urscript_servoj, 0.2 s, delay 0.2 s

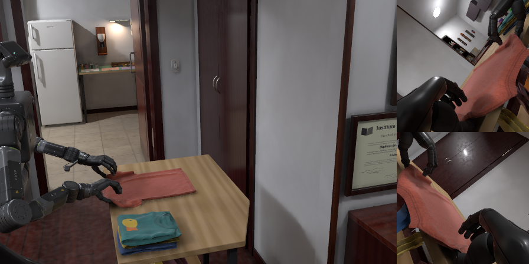R joints 3 46 -50 121 -41 -30 61, 384 -104 32, 62 15 -77, 60 54 59, 33, tips 15 22 124, 21 71 126, 4 70 125, -13 70 122, -27 71 109. L joints -11 44 -30 121 -24 -16 41, 384 148 32, 62 -17 -77, -59 55 -59, 34, tips 15 -22 125, 21 -71 125, 4 -71 126, -13 -69 122, -28 -72 109. Torso joints 311. Base. Camera 330 -1813 834, 24 92 -30, 96 -26 -3
servoj([0.0522, 0.7980, -0.8813, 2.1120, -0.7202, -0.5245, 1.0607]) # right
rq_move(167) # right
set_thumb([0.015, 0.022, 0.124]) # right
set_index([0.021, 0.071, 0.126]) # right
set_middle([0.004, 0.070, 0.125]) # right
set_ring([-0.013, 0.070, 0.122]) # right
set_little([-0.027, 0.071, 0.109]) # right
servoj([-0.1949, 0.7611, -0.5217, 2.1039, -0.4246, -0.2784, 0.7126]) # left
rq_move(165) # left
set_thumb([0.015, -0.022, 0.125]) # left
set_index([0.021, -0.071, 0.125]) # left
set_middle([0.004, -0.071, 0.126]) # left
set_ring([-0.013, -0.069, 0.122]) # left
set_little([-0.028, -0.072, 0.109]) # left
set_torso([0.311])
set_base([0.000, 0.000, 0.0000])

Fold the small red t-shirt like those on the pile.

servoj([0.0471, 0.8071, -0.8805, 2.1293, -0.7156, -0.5331, 1.0572]) # right
rq_move(171) # right
set_thumb([0.015, 0.024, 0.124]) # right
set_middle([0.004, 0.070, 0.126]) # right
set_little([-0.027, 0.072, 0.109]) # right
servoj([-0.2025, 0.7683, -0.5179, 2.1194, -0.4224, -0.2859, 0.7125]) # left
rq_move(170) # left
set_thumb([0.015, -0.023, 0.124]) # left
set_index([0.021, -0.070, 0.126]) # left
set_middle([0.004, -0.071, 0.125]) # left
set_ring([-0.013, -0.070, 0.122]) # left
set_little([-0.028, -0.072, 0.110]) # left
